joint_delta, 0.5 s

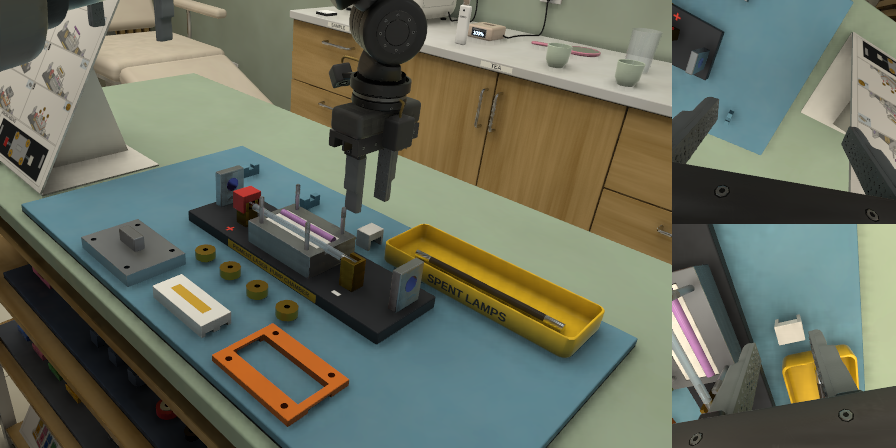R joints 104 14 -130 54 -67 32 -123, 673 -275 933, 0 0 -100, 96 -26 0, 44. L joints 121 -7 -128 54 -76 48 146, 626 69 1098, 0 0 -100, 0 100 0, 110. Torso joints 713. Camera 50 -554 1258, 78 40 -48, 49 -87 7

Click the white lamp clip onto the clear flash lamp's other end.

R466499510466502483477500 L500498498497500502499500
